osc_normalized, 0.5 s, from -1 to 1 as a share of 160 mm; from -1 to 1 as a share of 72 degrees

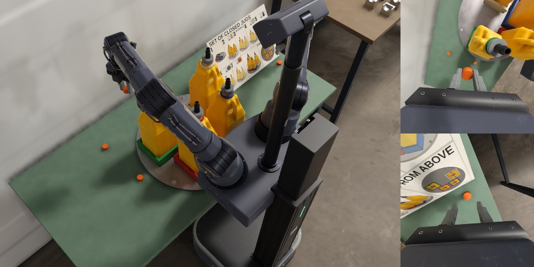R 419 -666 83, 0 0 -100, -39 -92 0, 46. L 507 235 427, 1 0 -100, -95 -30 -1, 26. Base. Camera -451 778 1620, 42 -41 -81, -70 -71 0

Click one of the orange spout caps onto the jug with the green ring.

[-0.001, -0.002, -0.002, 0.000, 0.000, 0.000, 0.17, -0.291, -0.405, 0.333, 0.001, 0.002, 0.115, 0.99, 0.000, 0.000, 0.000]
